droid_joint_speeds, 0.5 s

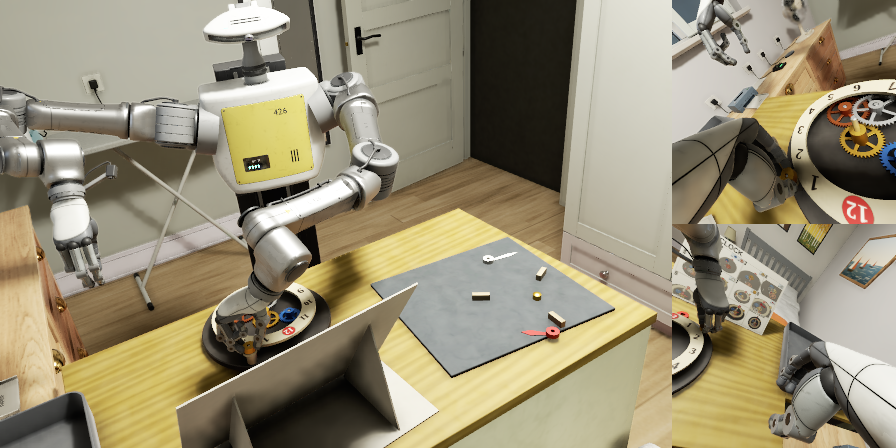R joints 108 107 -106 115 -92 50 -148, 522 -417 209, 0 0 -100, 100 0 0, 38, tips 14 23 134, 26 78 135, 7 78 136, -11 43 71. L joints 82 10 -61 56 104 -73 -56, 665 -158 61, 1 0 -100, 37 93 0, 15, tips 16 -35 134, 21 -68 136, 4 -64 134, -11 -47 61. Torso joints 676. Base. Camera 1544 -124 762, -86 17 -48, 25 96 -11

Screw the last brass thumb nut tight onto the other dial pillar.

[0.00, 0.00, 0.00, 0.00, 0.00, 0.00, 0.00, 0.63, 0.000, 0.000, 0.000, 0.000, 0.000, 0.000, 0.000, 0.000, 0.000, 0.000, 0.000, 0.000, 0.00, 0.01, 0.00, 0.02, 0.00, 0.00, 0.01, 1.00, -0.002, -0.001, 0.000, 0.002, 0.000, 0.001, 0.000, 0.000, 0.000, 0.000, 0.000, 0.000, 0.000, 0.000, 0.000, 0.000]
